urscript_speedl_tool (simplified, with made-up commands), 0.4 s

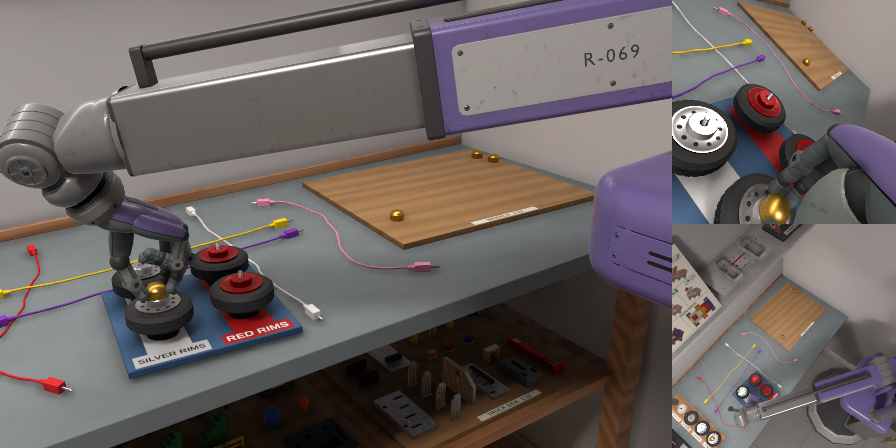R -233 369 738, -1 100 0, 75 1 67, 18, tips 14 30 122, 24 64 123, 6 63 122, -8 29 64, -17 31 56. Base. Camera 447, -1 37 93, 100 3 0

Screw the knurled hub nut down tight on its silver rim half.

speedl(in_tool([0.001, 0.001, 0.002, 0.00, 0.00, 0.11]), a=5)
rq_move(195)
set_thumb([-0.002, -0.009, 0.001])
set_index([0.000, 0.005, 0.000])
set_middle([0.000, 0.003, 0.001])
set_ring([-0.005, 0.000, 0.000])
set_little([0.000, 0.000, 0.000])
set_base([0.000, 0.000, 0.000])
